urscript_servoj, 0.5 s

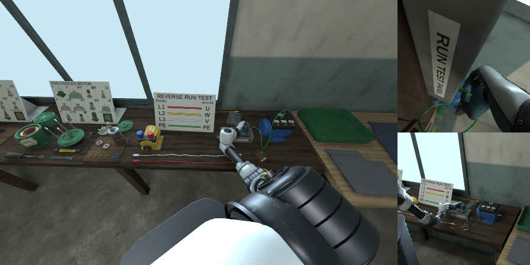R joints 8 26 59 -53 -68 27, 348 -632 879, -53 -78 -32, 83 -56 -1, 0, tips 16 36 105, 18 58 108, 6 45 63, -10 43 56, -22 42 51. Torso joints 427. Base. Head -33 49. Camera 56 -44 1527, 55 -35 -76, -54 -84 0
servoj([0.1440, 0.4605, 1.0226, -0.9279, -1.1836, 0.4698])
rq_move(255)
set_thumb([0.016, 0.036, 0.105])
set_index([0.018, 0.058, 0.108])
set_middle([0.006, 0.045, 0.063])
set_ring([-0.010, 0.043, 0.056])
set_little([-0.022, 0.042, 0.051])
set_torso([0.427])
set_base([0.000, 0.000, 0.0000])
set_head([-0.5698, 0.8560])

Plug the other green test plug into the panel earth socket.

servoj([0.1444, 0.4597, 1.0192, -0.9078, -1.1798, 0.4540])
rq_move(254)
set_thumb([0.015, 0.035, 0.105])
set_index([0.018, 0.059, 0.108])
set_middle([0.007, 0.045, 0.063])
set_ring([-0.010, 0.044, 0.055])
